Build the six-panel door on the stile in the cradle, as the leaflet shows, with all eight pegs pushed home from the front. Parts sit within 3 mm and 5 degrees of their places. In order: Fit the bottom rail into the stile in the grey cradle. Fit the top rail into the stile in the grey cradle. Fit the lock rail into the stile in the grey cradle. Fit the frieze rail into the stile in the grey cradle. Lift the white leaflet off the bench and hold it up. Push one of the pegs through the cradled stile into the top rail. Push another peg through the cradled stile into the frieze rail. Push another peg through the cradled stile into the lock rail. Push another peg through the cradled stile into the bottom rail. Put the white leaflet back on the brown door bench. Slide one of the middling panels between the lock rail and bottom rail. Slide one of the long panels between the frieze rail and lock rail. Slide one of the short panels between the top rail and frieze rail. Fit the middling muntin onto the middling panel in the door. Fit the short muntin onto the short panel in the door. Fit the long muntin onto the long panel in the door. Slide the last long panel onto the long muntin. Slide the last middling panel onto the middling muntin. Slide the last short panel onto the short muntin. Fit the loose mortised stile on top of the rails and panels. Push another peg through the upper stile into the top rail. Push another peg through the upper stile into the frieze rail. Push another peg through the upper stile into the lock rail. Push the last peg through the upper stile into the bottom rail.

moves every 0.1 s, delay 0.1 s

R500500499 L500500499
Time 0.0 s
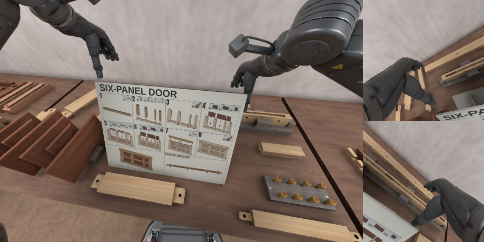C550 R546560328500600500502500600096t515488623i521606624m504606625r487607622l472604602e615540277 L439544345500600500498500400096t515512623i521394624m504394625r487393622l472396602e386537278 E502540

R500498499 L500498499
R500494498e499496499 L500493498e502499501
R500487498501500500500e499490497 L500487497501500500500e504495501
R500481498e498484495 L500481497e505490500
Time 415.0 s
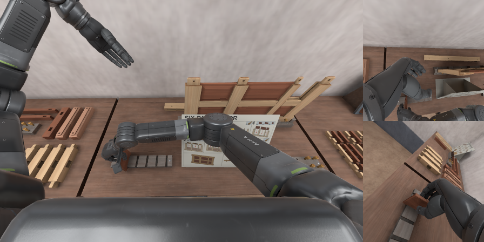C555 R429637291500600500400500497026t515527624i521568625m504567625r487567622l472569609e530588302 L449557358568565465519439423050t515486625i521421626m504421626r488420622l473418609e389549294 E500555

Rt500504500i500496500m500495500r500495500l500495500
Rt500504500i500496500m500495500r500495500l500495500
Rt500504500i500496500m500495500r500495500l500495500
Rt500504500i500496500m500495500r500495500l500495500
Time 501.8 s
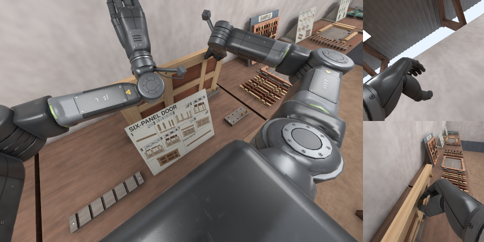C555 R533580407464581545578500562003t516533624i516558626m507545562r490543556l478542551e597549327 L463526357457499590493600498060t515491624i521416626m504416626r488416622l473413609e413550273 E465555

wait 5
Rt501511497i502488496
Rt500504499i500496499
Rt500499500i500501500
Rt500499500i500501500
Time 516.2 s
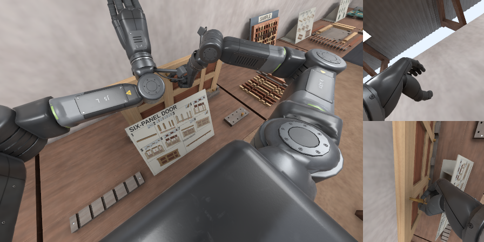C555 R487582364408538511540587529003t515535624i516560625m507545563r490543556l478541551e594551329 L463527357457499590493600498060t515491624i521416626m504416626r488416622l473413609e413550273 E465555

hold
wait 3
R497500503500500499500t502512496i502487496
R494500508499499499500t502515495i502485495
R491499511
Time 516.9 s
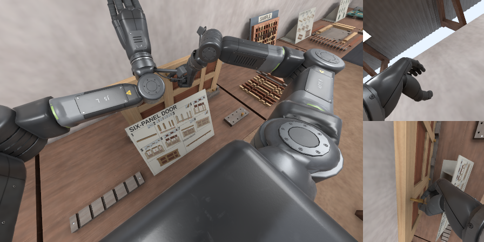C555 R487582366408539511540587529002t515535624i516560625m507545563r490543556l478541551e594551329 L463527357457499590493600498060t515491624i521416626m504416626r488416622l473413609e413550273 E465555

R491500511499499499500t502516495
R492500510499499499500
R493501508
R494501507
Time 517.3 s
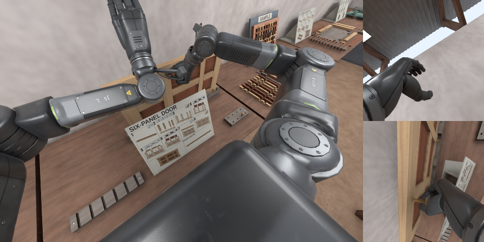C555 R484582370409540508540587528002t513535624i516559625m507545563r490543556l478541551e590551333 L463527357457499590493600498060t515491624i521416626m504416626r488416622l473413609e413550273 E465555

R495502503500499499500t505516495
hold
hold
hold
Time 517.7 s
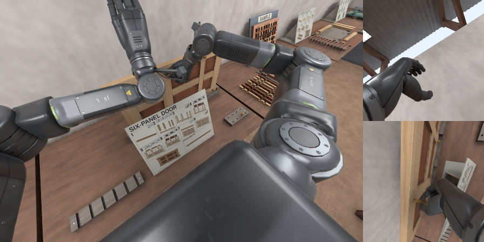C555 R484581371409541507541587528002t512535624i516558625m507545563r490543556l478541551e589551333 L463527357457499590493600498060t515491624i521416626m504416626r488416622l473413609e413550273 E465555

Rt507516494
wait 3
Rt505512497i502490497
Rt501504499i500497499
Rt499500500i500501500
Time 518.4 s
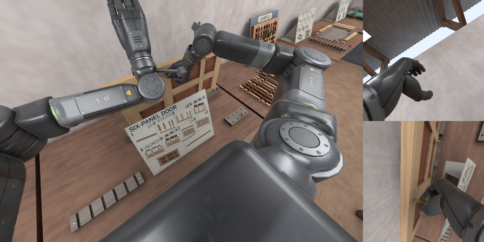C555 R484582371409541507541587528002t514535624i516558625m507545563r490543556l478541551e588551333 L463527357457499590493600498060t515491624i521416626m504416626r488416622l473413609e413550273 E465555

R497502500t499499500i500502500
Rt499497500i499504500
Rt500496500i499504500
Rt500496500i499504500m500500501
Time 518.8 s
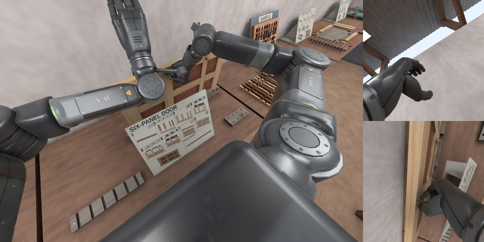C555 R483582371409541507541587528004t513534624i516560625m507545563r490543556l478541551e588551333 L463527357457499590493600498060t515491624i521416626m504416626r488416622l473413609e413550273 E465555

hold
hold
hold
hold
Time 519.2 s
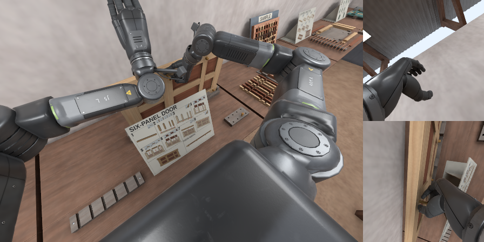C555 R483582371409541507541587528010t513530624i515563625m507545564r490543556l478541551e588551333 L463527357457499590493600497060t515491624i521416626m504416626r488416622l473413609e413550273 E465555

hold
R507497498t501499500m500499503r500499502l501499502
R515494496m500498504r500498506l501497503
R520495486i500501500m500497505r500499504l500498505
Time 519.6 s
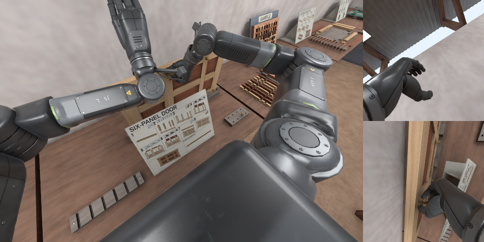C555 R485581371409541508541587528010t514529624i515564625m507544565r490542557l478541552e589551333 L463527357457499590493600497060t515491624i521416626m504416626r488416622l473413609e413550273 E465555

R518499476m499500507r501497504l500499503
R508505474t501500500r500498504l501500502
R498508479l501500502
R495507488500500500500m500500502r500500502
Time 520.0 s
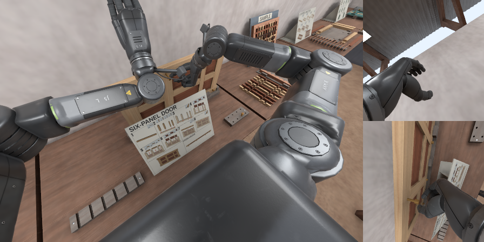C555 R491581363409540508541587528010t515529624i515565625m506543572r490539563l479539556e596550327 L463527357457499590493600498060t515491624i521416626m504416626r488416622l473413609e413550273 E465555

R497503495r500500502l500500502
Rm500500501r500501502l500500502
Rt500502500
Rt500504500i500497500
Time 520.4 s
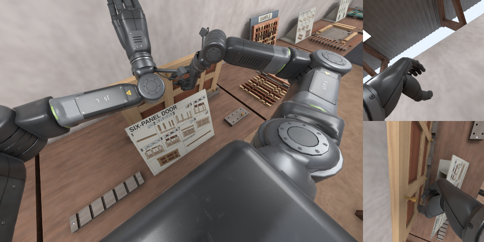C555 R490583361409540508541587528010t515529624i515565625m506543574r490540566l479539559e597550327 L463527357457499590493600498060t515491624i521416626m504416626r488416622l473413609e413550273 E465555

hold
Rt500504500
Rt500503500i500497500
Rt500503500
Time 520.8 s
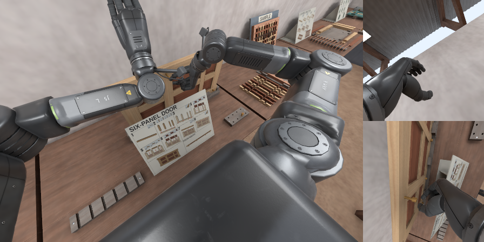C555 R490582361409540508541587528004t515534624i515562625m506543574r490540566l478539559e597550327 L463527357457499590493600498060t515491624i521416626m504416626r488416622l473413609e413550273 E465555

Rt500503500i500497500
Rt500503500i501497500
Rt500503500i501497500
Rt499503500i500497500
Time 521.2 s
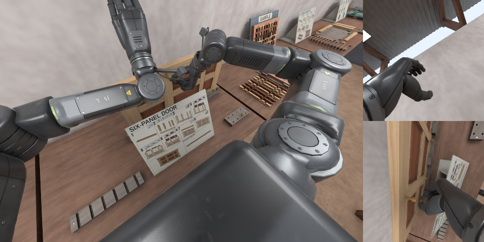C555 R490582361409540508541587528000t515537624i516559625m506543574r490540566l478539559e597550327 L463527357457499590493600498060t515491624i521416626m504416626r488416622l473413609e413550273 E465555

Rt500503500i500497500
Rt500504500i500497500
Rt500504500i500496500
hold
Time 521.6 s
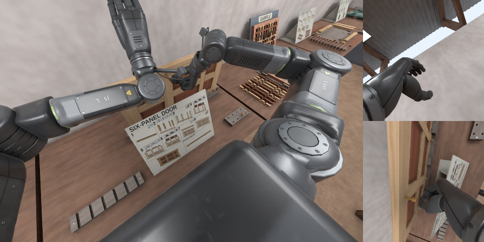C555 R490582361409540508541587528000t515541624i516555625m506543574r490540566l478539559e597550327 L463527357457499590493600498060t515491624i521416626m504416626r488416622l473413609e413550273 E465555

R499500499i501496500
R497500502t501504499i501496499
R494499506t501506498i501495498m500500498r500500498l500500498
R493499508m500500497r500500497l501500498
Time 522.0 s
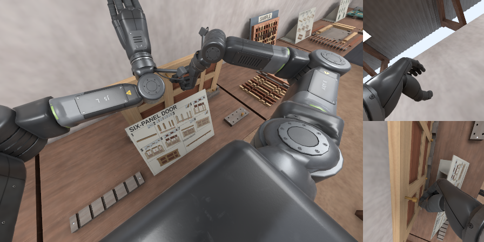C555 R489582362409540508541587528000t515542625i517553626m506543574r490540566l478539559e596550328 L463527357457499590493600498060t515491624i521416626m504416626r488416622l473413609e413550273 E465555

R494499507m500500497r500500497l501500497
R495498507t500509497i501492497m500500497r500500497l501501498
R495498507t501507498i501493498m500500497r500500497l500501498
R494498507t501508498i501493498m500500497r500500497l500501498e495497505
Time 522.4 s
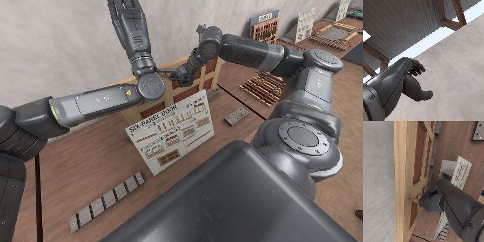C555 R487582365409540508541587528000t515543624i516554625m506543570r490540562l479540556e594551330 L463527357457499590493600497060t515491624i521416626m504416626r488416622l473413609e413550273 E465555

R495499506t501509497i502491497m500500497r500500497l500500498
R497499503t501510496i502489496m500500497r500501497l500501498
Rt501512496i502488496m500500497l500501498
R499500499t502513495i502487495m500500497r500501498l500501498
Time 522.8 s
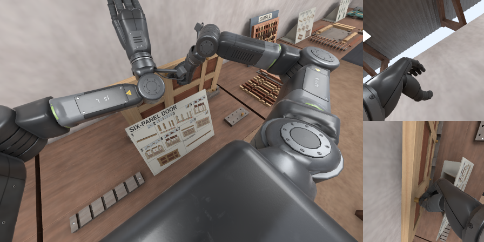C555 R486581368409540508541587528000t515544624i517553626m506544566r490541558l478541553e592550331 L463527357457499590493600498060t515491624i521416626m504416626r488416622l473413609e413550273 E465555

Rt502514495i502486494m500501498r500501498
Rt501506498i501493498m500501497r500501498l500501498
Rt500503499i500497499m500501500r499502499l500501500
Rm500500502r499501502l501499502
Rt501503498m500499504r500500503
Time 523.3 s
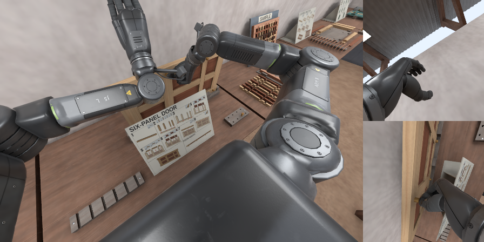C555 R486581368409540508541587528000t515543624i517554626m506545563r490542556l478542551e591550331 L463527357457499590493600498060t515491624i521416626m504416626r488416622l473413609e413550273 E465555

Rr500499503l501499502
Rm500500502l500499502
Rm500500502
R504499497i501497499r500500501 L498509496498500501500
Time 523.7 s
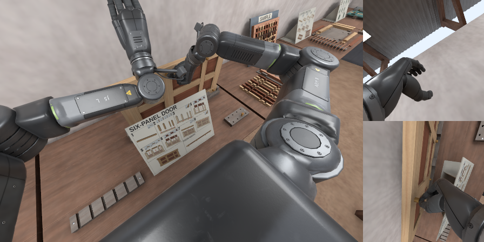C555 R486581368409540508541587528000t515542624i516554626m506544566r490542559l479541554e591550331 L463527357457499590493600498060t515491624i521416626m504416626r488416622l473413609e413550273 E465555

R513496494 L497525491494500503500e492517495
R522492492 L496538487490500505500e488524492
R527490491t500504499 L497542484488500506500
R522490492 L497541484487499506500
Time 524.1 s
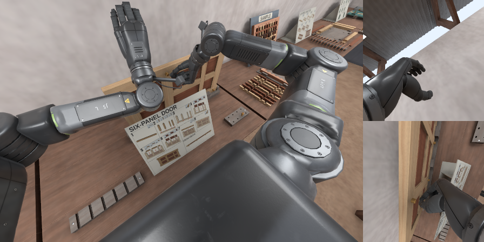C555 R491579366409540508541587528000t515542624i517554626m506544568r490542560l478540555e596549328 L463535355457505590490599490060t515491624i521416626m504416626r488416622l473413609e410555271 E465555

R511496495 L497540484486499507500
L497531488489499505500e492504494
L498517494494500503500e496500497
L499504498
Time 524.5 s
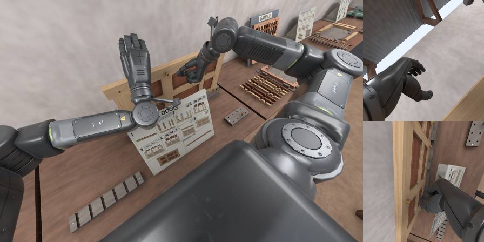C555 R497576365409540508541587528000t515542624i517554626m506544568r490542560l478540555e600548324 L462551349455517588481594472060t515491624i521416626m504416626r488416622l473413609e406560268 E465555

hold
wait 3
Ri500497499
L499500500
hold
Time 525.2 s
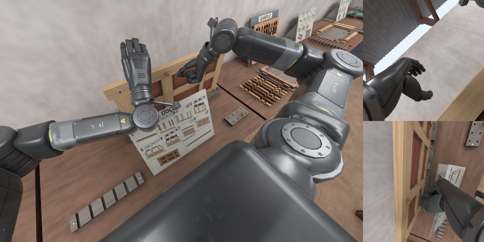C555 R497577365409540508541587528000t515542624i517554626m506544568r490542560l478540555e600548324 L462552349455518588480594471060t515491624i521416626m504416626r488416622l473413609e405560267 E465555

hold
Rt501503498
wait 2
Li500498500m500501499
Lt499505501i498493501m500511496r500506499l500501500
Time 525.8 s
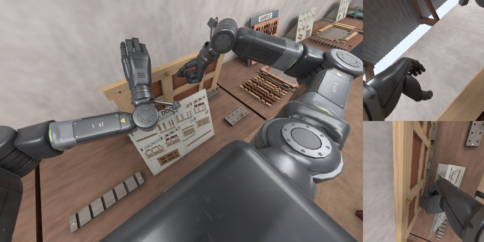C555 R497577365409540508541587528000t515542623i517554626m506544568r490542560l478540555e600548324 L462552349455518588480594471060t515491624i521416626m504416626r488416622l473413609e405560268 E465555

Lt500512500i496486500m501530480r500527489l502518499
Lt500517499i495483498m502536463r502542465l505538487
Lt500516498i496487497m502526460r502534451l506544462
Lr502514460l503526456
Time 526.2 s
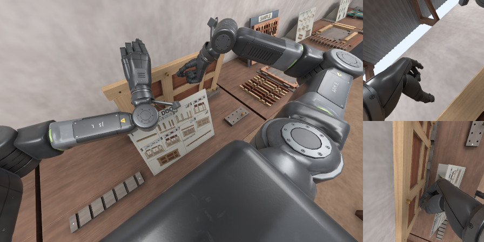C555 R497577365409540508541587528000t515542623i517554626m506544568r490542560l478540555e600548324 L462552349455518588480594471065t515506624i517399625m505452595r489454597l476445602e405560268 E465555

Lt500504499l501508468
Lm500500494r500500494l500500489
Li500499500r500500498l501500498
Rt500504499 Ll501500498
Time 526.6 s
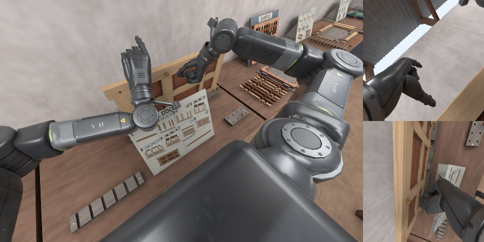C555 R497577365409540508541587528000t515542623i517554626m506544568r490542560l478540555e600548324 L462552349455518588480594471072t515512623i515395623m506457576r490460567l478462563e405560268 E465555

Lm500500499
B499497500
Ll500499499 B497492500
B495487500
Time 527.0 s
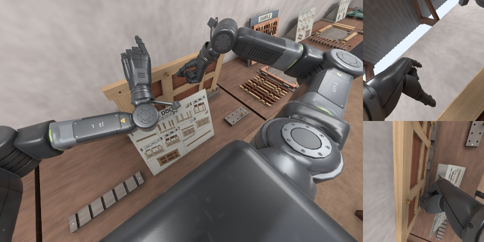C555 R497577365409540508541587528000t515542623i517554626m506544568r490542560l478540555e601549324 L462552349455518588481594471072t515512623i515394623m506457575r490460566l479462561e406560268 E465555

Ll500499499 B493481500
B491476500
B490471500
B488466500
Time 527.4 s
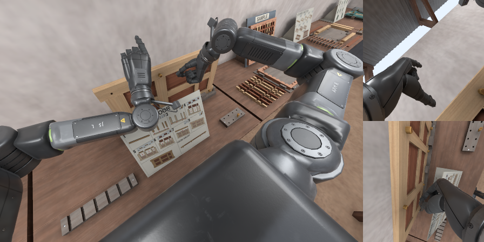C555 R497577365409540508541587528000t515542623i517554626m506544568r490542560l478540555e599548323 L462552349455518588481594471072t515512623i515394623m506457575r490460566l479461560e404560267 E465555

B486461500
L501501500 B485458500
R501500499 B483454500
B482450500
